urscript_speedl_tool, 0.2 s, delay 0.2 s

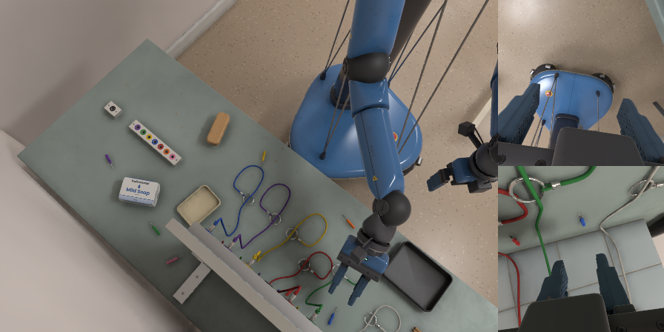R 212 915 14, -37 57 -73, 84 -12 -52, 36. L 493 901 265, 0 100 0, -100 0 -8, 94. Base. Camera 997, 0 95 32, 100 0 0

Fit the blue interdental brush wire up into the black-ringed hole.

speedl(in_tool([0.009, 0.011, 0.032, 0.03, -0.05, -0.11]), a=5) # right
rq_move(156) # right
speedl(in_tool([0.000, 0.000, 0.000, 0.00, 0.00, 0.00]), a=5) # left
rq_move(0) # left
set_base([0.000, 0.000, 0.00])
